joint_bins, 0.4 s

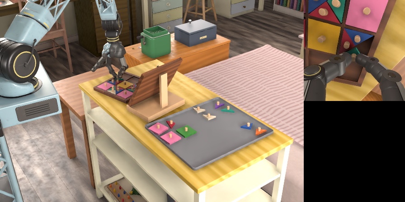R joints -28 50 16 103 -26 31 -66, 562 419 54, 1 -2 -100, -59 81 -2, 6, tips 0 -17 177, 30 126 156, 0 12 179, -30 126 156. Torso joints 575. Base. Camera -34 -1352 983, 35 79 -51, 90 -43 -4

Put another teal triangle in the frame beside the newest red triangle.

129 130 128 128 128 125 127 0 128 128 128 128 128 128 128 128 128 128 128 128 128 128 128 128
